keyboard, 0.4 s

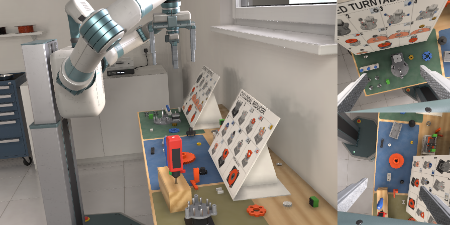R 6 180 1317, 0 99 10, 100 0 6, 128. L 16 295 1955, 0 100 -1, 3 -1 -100, 128. Base. Camera 606, -2 28 96, 100 6 0

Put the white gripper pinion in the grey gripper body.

R> f1 s2 L> r1 s2 B 0 -100 4.2
